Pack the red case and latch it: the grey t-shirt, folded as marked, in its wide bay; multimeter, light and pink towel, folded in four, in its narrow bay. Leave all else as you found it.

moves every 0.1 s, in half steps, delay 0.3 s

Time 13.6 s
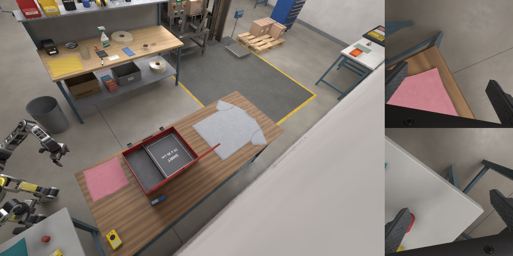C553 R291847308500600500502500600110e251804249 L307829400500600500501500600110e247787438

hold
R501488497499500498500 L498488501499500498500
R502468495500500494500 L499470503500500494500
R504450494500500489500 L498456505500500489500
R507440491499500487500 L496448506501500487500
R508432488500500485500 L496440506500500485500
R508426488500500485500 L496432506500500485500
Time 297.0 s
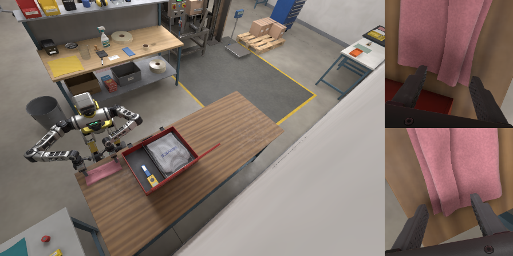C553 R336868389516597480553475419060e254824401 L385868421516597480447525581060e424804486

R508508499519500516500 L498508494519500516500
R506508500513500510500 L500508496513500510500
R502510499509500505500 L499510498507500506500
R500512500 L500510500503500503500
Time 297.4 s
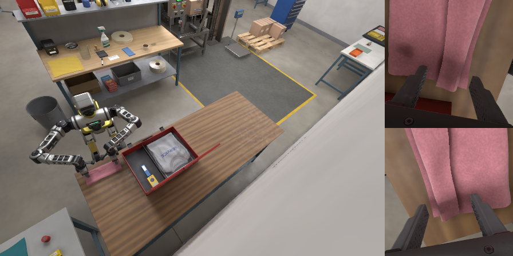C553 R338869388502600497555497416060e265824399 L385869420502600498445503584060e422808482

R500514500 L498514501
R499514503 L496514501
R495510504 L497510503
R495504504 L498504505
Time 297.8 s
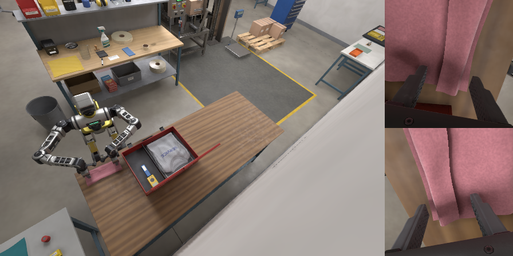C553 R338872389498600503555504416060e269825398 L384872419497600503445496584060e422811480

R494502507 L497502508
R494500511 L494500511
R491500515 L491500515e499488503
R489500515 L489500515e500488504
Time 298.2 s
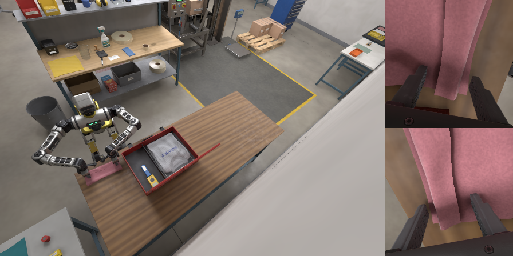C553 R338874389498600503555503416060e268825398 L384873420498600503445496584060e422812480

R489500515e490492502 L489500515e501494504
R490500517 L490500517e504498505
R490498517 L490498517
R489498515501500502500 L489498515
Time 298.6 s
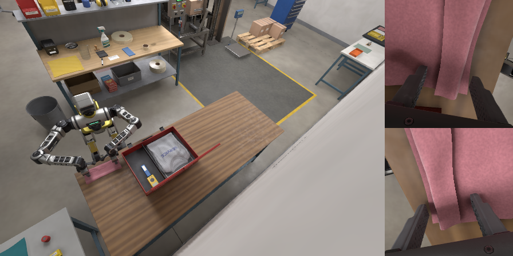C553 R335874392498600503555503416060e265826399 L382874423498600503445497584060e422810481

R491496515 L489496515
R489494515 L489492515
R488492518 L487492516
R488492518 L486492519
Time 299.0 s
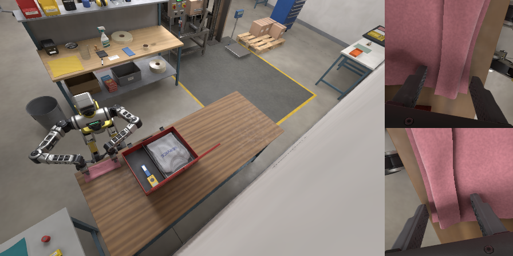C553 R333873396498600503555504416060e263824399 L379873427498600503445497584060e423809483

R486492519 L487494520
R485492521 L487494520
R485492521 L487492520
R486488519497500497500 L486486519497500497500
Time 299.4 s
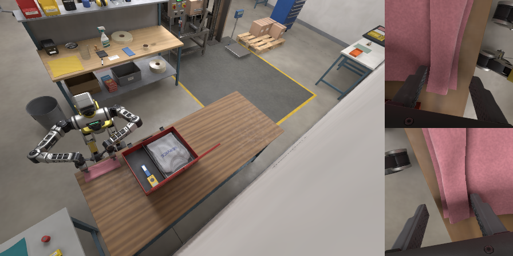C553 R330872400498600503555504416060e260824399 L376871431498600503445497584060e424808484

R489482515494500496500 L487482516493500494500
R491474515491500493500 L490476513491500493500
R494472511488500492500 L494472511490500491500
R496482506491500493500 L497482508493500494500
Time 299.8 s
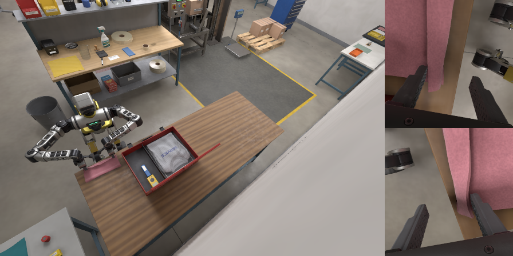C553 R327869404499600501555501416060e257823400 L373869435499600501445499584060e424806485

L499494503497500497500
hold
hold
hold
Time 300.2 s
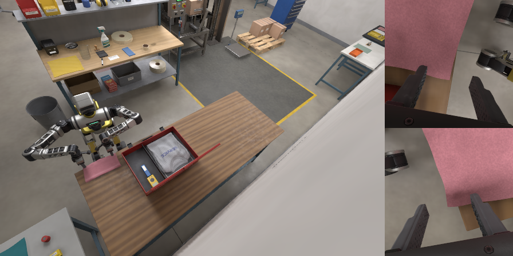C553 R326865406504600494555493417060e253821401 L372865437504600495445507583060e424802487

R505492502502508499500 L506482509498492501500
R512484504502518499500 L514462518497484499500
R515480505502522499500 L518454523495480498500
R516482502502522499500 L519458520496478500500
R517484504501522497500 L523462519496476500500
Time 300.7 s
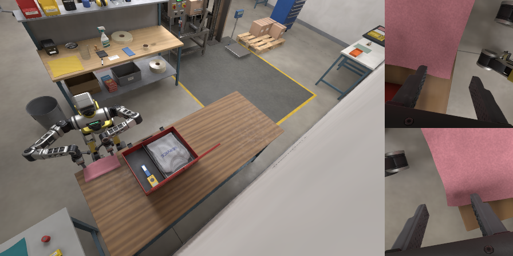C553 R326864406504600495553493415060e253821401 L373863438505600494443508582060e424801488

R519486505501522497500 L523464519496476500500
R519490505502522499500 L525470520496476500500
R522494506502524499500 L528478521496476500500e511486539
R524498506502526499500 L530484520496474501500
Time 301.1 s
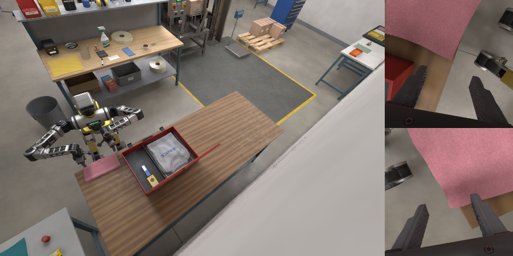C553 R330860407504600495537494407060e257819401 L377854442507599491431511571060e426796496

R524500506502526499500 L530488520496474501500
R526500507502526499500 L533490519496472501500
R529500508502526499500 L537490517496472501500
R531500507502528499500 L539492517494470502500
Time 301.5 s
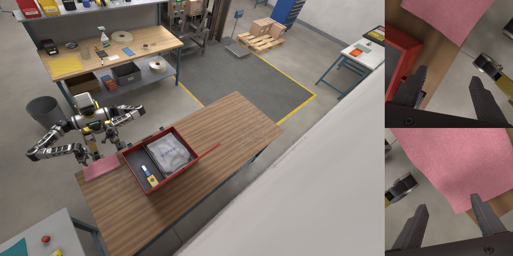C553 R335858408504600495520495402060e262817400 L383848447508599489418513556060e429794504

R533502506501528497500e530488501 L540492514494470502500
R535502507502528499500 L544490513494470502500
R536500509502528499497 L546492512496468501500
R538500508502530499500 L550494512496466501500
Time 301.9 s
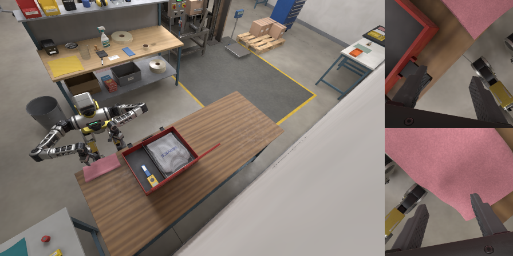C553 R341859410504600496499496400060e269816399 L391846451509599487408513536060e433795513

R540502508502530499500 L552494511494466502500
R542504509502530499500 L554494511493466505500e508510540
R542504509502530499500 L555494508495466504500
R541502510502528499500 L552494507494468502500
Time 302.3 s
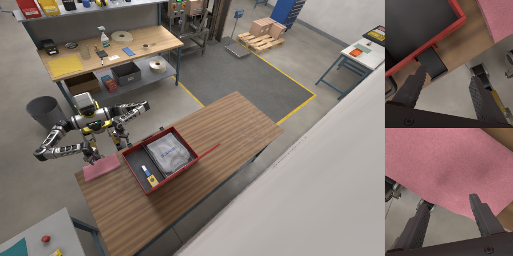C553 R349859412503600497476498403057e277814400 L401844454511598486402513512060e435797521

R538502508503526501497 L550498506494468502500
R538504508503526501500 L550498506495470504500
R538506508502526499500 L550498506495472504500
R538506508500526500500 L549498504497470503500
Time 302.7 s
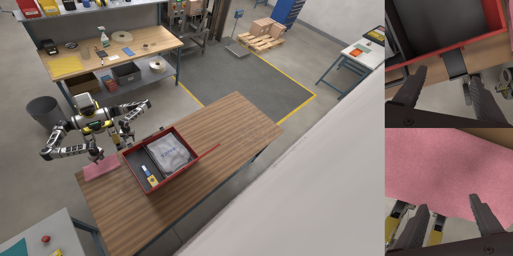C553 R358860414503600498455499411057e286813401 L413843456512598484401510486060e437800529

R538504508500524500500 L547498505497470503500
R538504508502524499500 L549500504495472504500
R541504510503526501496 L547500505495474504500
R547508509503530501500 L529500503499482503500
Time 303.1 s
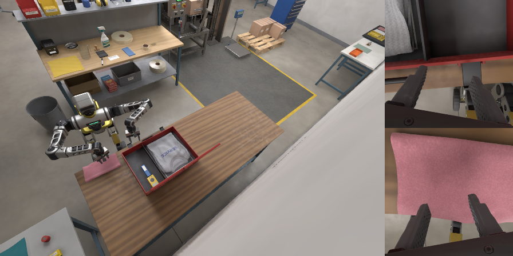C553 R367861416502600499438500422054e295813403 L424843457512598484407506463060e439803533

R549508510503532501500 L509500501500494500500
R531506507500520500500
R510502503
hold
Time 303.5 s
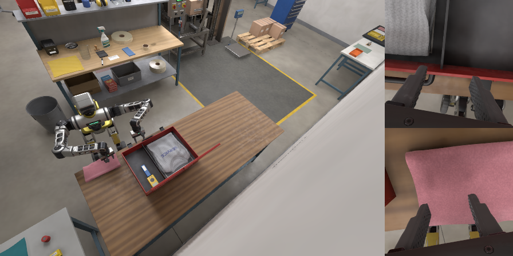C553 R376862418501600500423501436054e304813407 L433842458512598484415502447060e439806536

R500498500500500500500
hold
R500500500
hold
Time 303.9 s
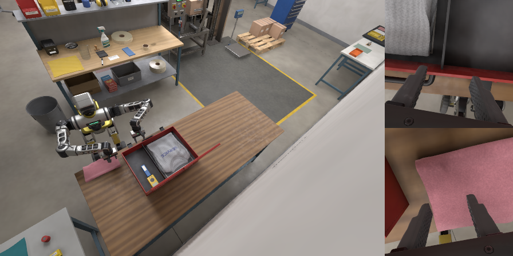C553 R380862419501600500418500443050e308813409 L433842458513598484415502447060e439806536

hold
R500510500
R500520500
R502526499
R502524499
